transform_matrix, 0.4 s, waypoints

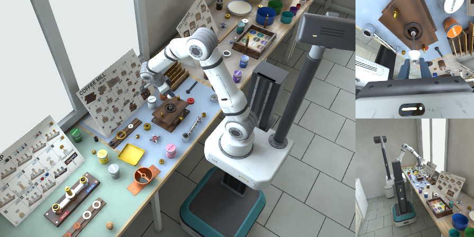R 14 -423 198, -43 24 -87, -48 -88 0, 24. Base. Camera 895 287 1410, -50 -37 -78, -60 80 0
matrix: 0.763 -0.479 -0.434 0.014 -0.415 -0.878 0.240 -0.423 -0.496 -0.003 -0.869 0.198; gripper: 0.024
base: 0.000 0.000 0.000

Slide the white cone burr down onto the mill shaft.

matrix: 0.764 -0.478 -0.434 0.015 -0.414 -0.878 0.239 -0.423 -0.495 -0.003 -0.869 0.138
